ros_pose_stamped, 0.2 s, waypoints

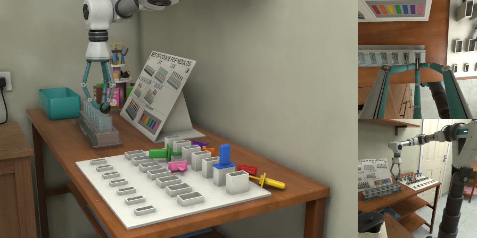R 444 -328 131, 0 0 -100, -100 5 0, 8, tips 0 -11 199, 9 5 199, -9 5 199. Base. Camera -843 -681 419, 97 8 -25, 8 -100 0
pose: {position: {x: 0.4440, y: -0.3277, z: 0.1310}, orientation: {x: 0.689, y: -0.725, z: 0.002, w: 0.002}}
gripper: {position: 0.0084}
thumb: {thumb_x: 0.0000, thumb_y: -0.0106, thumb_z: 0.1988}
index: {index_x: 0.0093, index_y: 0.0052, index_z: 0.1991}
middle: {middle_x: -0.0092, middle_y: 0.0052, middle_z: 0.1986}
base: {forward: 0.0000, left: 0.0000, turn_left: 0.000}

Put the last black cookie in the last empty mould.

pose: {position: {x: 0.4417, y: -0.3275, z: 0.1312}, orientation: {x: 0.689, y: -0.725, z: 0.002, w: 0.002}}
gripper: {position: 0.0000}
thumb: {thumb_x: 0.0000, thumb_y: -0.0006, thumb_z: 0.1954}
index: {index_x: -0.0038, index_y: -0.0057, index_z: 0.1931}
middle: {middle_x: 0.0018, middle_y: -0.0017, middle_z: 0.1945}
base: {forward: -0.0002, left: 0.0000, turn_left: 0.000}
